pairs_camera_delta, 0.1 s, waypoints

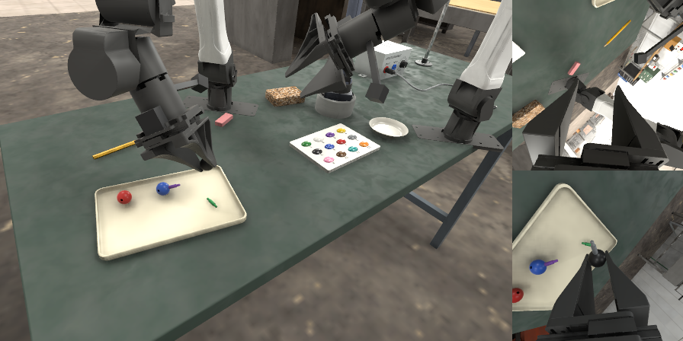R -82 -13 502, 39 86 33, 91 -30 -28, 22. L 75 -153 542, -82 32 47, -57 -51 -65, 50. Camera 375, 6 -79 -61

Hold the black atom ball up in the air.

R: position x=-63 y=+49 z=-38 rotation rx=-6.9 ry=-17.2 rz=+16.3 grip=-10 | L: position x=+0 y=-1 z=+0 rotation rx=+0.1 ry=+0.2 rz=-0.4 grip=-1
